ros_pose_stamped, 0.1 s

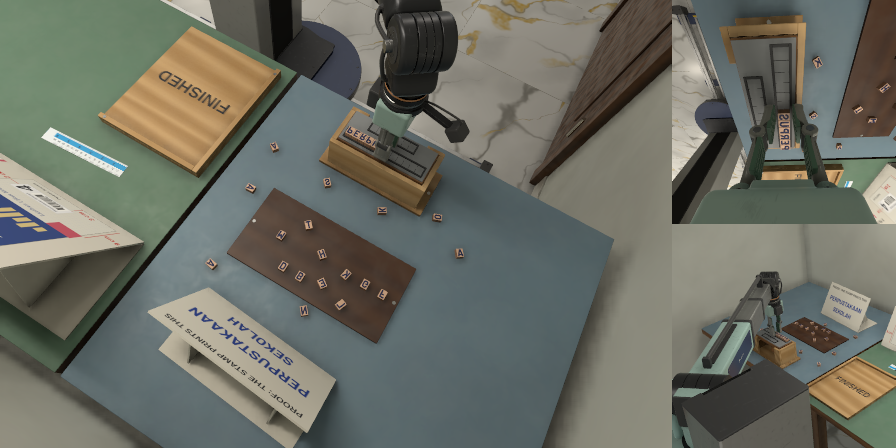R 515 -565 112, 0 0 -100, 0 -100 0, 22. Camera 603 -979 743, -13 36 -92, 86 50 7
pose: {position: {x: 0.5151, y: -0.5649, z: 0.1119}, orientation: {x: 1.000, y: -0.002, z: 0.000, w: 0.002}}
gripper: {position: 0.0220}

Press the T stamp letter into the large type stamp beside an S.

pose: {position: {x: 0.5063, y: -0.5885, z: 0.1241}, orientation: {x: 0.999, y: 0.039, z: 0.000, w: 0.002}}
gripper: {position: 0.0260}
